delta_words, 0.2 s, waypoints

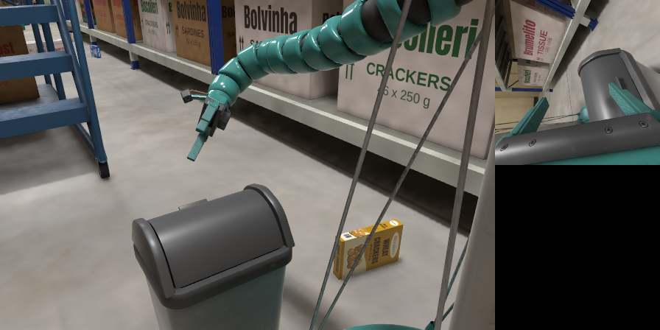R -132 350 894, -33 43 -84, -31 79 53, 110. Camera 955, -1 42 91, 100 4 0

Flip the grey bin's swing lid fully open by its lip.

R down 23 tipaway 0
